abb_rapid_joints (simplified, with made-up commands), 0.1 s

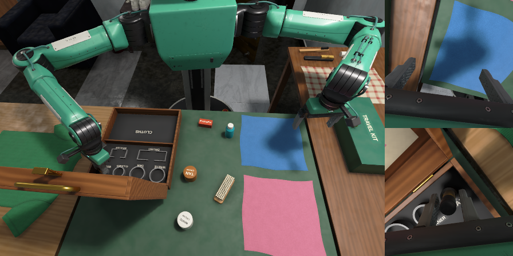R joints 93 64 -100 107 -106 80 -96, 587 -391 48, 19 -15 -97, -61 -79 0, 34. L joints 89 70 -78 112 94 -100 41, 512 394 152, -1 0 -100, 0 -100 0, 110. Torso joints 518. Base. Camera 908 -3 767, -56 -3 -83, 3 100 -6
T_ROB_R: MoveAbsJ [92.7,63.6,-100.4,107.5,-105.6,80.3,-96.3], v10, fine, tool0;
T_ROB_R: g_MoveTo 34.4;
T_ROB_L: MoveAbsJ [88.6,70.4,-78.5,111.5,93.6,-99.9,41.3], v10, fine, tool0;
T_ROB_L: g_MoveTo 110.0;
Set_torso [518.5];
Set_base [0.0,0.0,0.0];

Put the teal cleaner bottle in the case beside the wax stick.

Set_base [0.0,0.1,0.0];
